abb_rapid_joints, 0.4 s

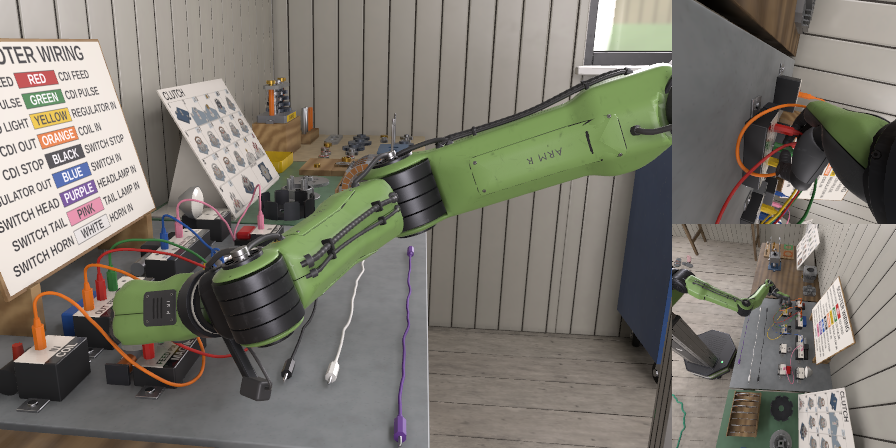R joints -3 69 83 -100 27, 276 -723 45, -77 -46 -44, 50 -87 3, 0, tips 16 36 105, 19 56 107, 6 43 66, -10 40 58. Torso joints 578. Base. Camera 830 -307 358, -90 -33 -28, -34 94 0
MoveAbsJ [-2.7,68.7,82.5,-100.1,27.1], vmax, fine, tool0;
g_MoveTo 0.0;
Set_thumb [16.0,35.7,105.2];
Set_index [18.6,56.0,107.4];
Set_middle [6.0,43.2,65.6];
Set_ring [-9.9,40.3,58.2];
Set_torso [577.6];
Set_base [0.0,0.0,0.0];

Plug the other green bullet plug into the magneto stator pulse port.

MoveAbsJ [-4.4,68.0,82.3,-98.1,28.0], vmax, fine, tool0;
Set_thumb [20.6,53.4,94.5];
Set_index [22.7,39.4,96.2];
Set_middle [7.0,44.2,63.5];
Set_ring [-9.8,41.0,56.9];
Set_torso [576.8];
